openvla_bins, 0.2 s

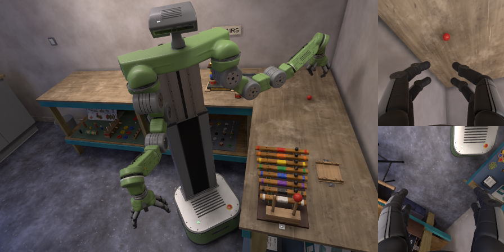R -161 372 950, 15 77 62, 91 -35 21, 126, tips 18 -74 147, 18 74 147, -18 74 147, -18 -74 147. L 805 -333 1406, 41 48 77, -73 -34 60, 42, tips 19 29 147, 18 -29 147, -18 -29 147, -18 29 147. Base. Camera 955, -15 -77 -62

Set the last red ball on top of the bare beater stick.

128 128 128 128 128 128 255 128 128 128 128 128 128 128 128 128 128 128 128 134 147 160 127 126 126 86 128 128 128 128 128 128 128 128 128 128 128 128 128 128 128
